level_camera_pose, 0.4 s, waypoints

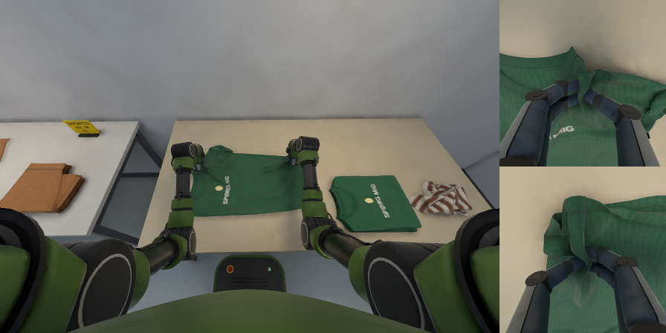R 224 789 530, 0 100 -1, 21 -1 -98, 0, tips 0 -6 140, 12 7 144, -12 7 143. L -258 787 498, -1 100 -1, 14 1 99, 0, tips 0 7 141, 12 -9 144, -12 -8 144. Base. Head 0 57. Camera 1640, 0 84 54, 100 0 0
R556697383500600499521499402000t500500500i500500500m500500500 L435697375499600499514501599000t500500500i500500500m500500500 B500500500 E500500

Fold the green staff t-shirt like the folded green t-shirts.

R556691383500600499521499402000t500519489i500483492m500484493 L435691375499600499514501599000t500480489i500517492m500517492 E499500
